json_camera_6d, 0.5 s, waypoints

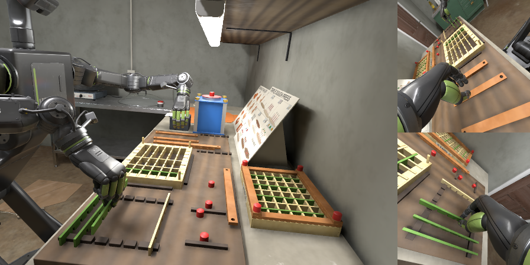R -205 158 560, -7 96 29, 99 11 -12, 0, tips 15 40 125, 16 55 126, 6 44 65, -10 41 57, -22 41 52. L -102 -36 1138, -7 96 28, 7 -27 96, 17, tips 15 -31 124, 21 -63 126, 5 -63 126, -13 -63 121, -27 -66 109. Base. Camera 1232, 7 -96 -28
{"right": {"position": [-0.205, 0.158, 0.560], "rotation": [0.146, -0.275, 0.950, 0.987, 0.105, -0.121], "gripper": 0.000, "thumb": [0.015, 0.040, 0.125], "index": [0.016, 0.055, 0.126], "middle": [0.006, 0.044, 0.065], "ring": [-0.010, 0.041, 0.057], "little": [-0.022, 0.041, 0.052]}, "left": {"position": [-0.102, -0.036, 1.138], "rotation": [-0.995, -0.082, 0.048, 0.069, -0.275, 0.959], "gripper": 0.017, "thumb": [0.015, -0.031, 0.124], "index": [0.021, -0.063, 0.126], "middle": [0.005, -0.063, 0.126], "ring": [-0.013, -0.063, 0.121], "little": [-0.027, -0.066, 0.109]}, "base": [0.000, 0.000, 0.000]}

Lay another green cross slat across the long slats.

{"right": {"position": [-0.179, 0.108, 0.639], "rotation": [-0.346, -0.292, 0.892, 0.936, -0.052, 0.347], "gripper": 0.000, "thumb": [0.017, 0.052, 0.121], "index": [0.018, 0.043, 0.121], "middle": [0.006, 0.045, 0.063], "ring": [-0.010, 0.043, 0.056], "little": [-0.022, 0.042, 0.051]}, "left": {"position": [-0.101, -0.036, 1.138], "rotation": [-0.995, -0.082, 0.048, 0.069, -0.273, 0.959], "gripper": 0.017, "thumb": [0.015, -0.031, 0.124], "index": [0.021, -0.063, 0.126], "middle": [0.005, -0.063, 0.125], "ring": [-0.013, -0.063, 0.121], "little": [-0.027, -0.065, 0.109]}, "base": [0.000, 0.000, 0.000]}
